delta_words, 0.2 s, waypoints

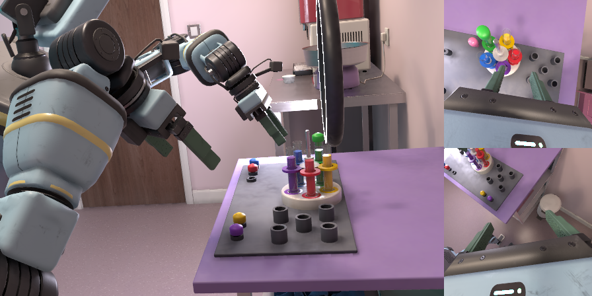R -76 204 740, 48 79 39, 63 0 -77, 110. L 102 297 1144, 51 85 -10, -19 0 -98, 53. Camera 482, -3 26 96, 99 11 0

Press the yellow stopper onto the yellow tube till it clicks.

R away 1 tipaway 1 L left 63 down 55 near 49 cw 14
